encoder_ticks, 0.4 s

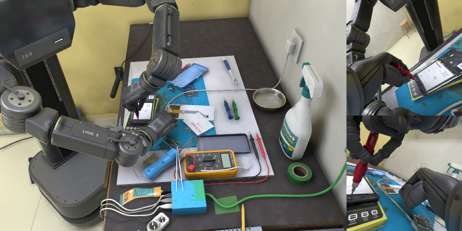R joints 71 4 -102 39 1 57 88, 554 129 38, -27 67 -69, 19 74 64, 0, tips 18 36 68, 15 37 103, 5 36 63, -8 34 55, -18 32 50. L joints 97 24 -112 76 141 -80 -97, 478 72 88, -7 4 -100, 74 67 -3, 4, tips 13 -32 104, 20 -51 106, 5 -45 103, -9 -36 47, -19 -35 43. Torso joints 610. Camera 1048 -332 707, -51 51 -69, 73 68 -5
2860,2088,888,2488,2063,2698,3051,0,18,36,68,15,37,103,5,36,63,-8,34,55,-18,32,50,3155,2325,775,2912,3648,1138,945,4,13,-32,104,20,-51,106,5,-45,103,-9,-36,47,-19,-35,43,610

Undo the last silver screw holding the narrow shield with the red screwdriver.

2859,2087,888,2486,2063,2699,3050,0,18,37,67,15,38,104,5,36,63,-8,34,55,-18,32,50,3159,2321,762,2908,3656,1139,939,0,16,-42,100,18,-39,102,5,-46,103,-9,-37,47,-18,-35,43,610
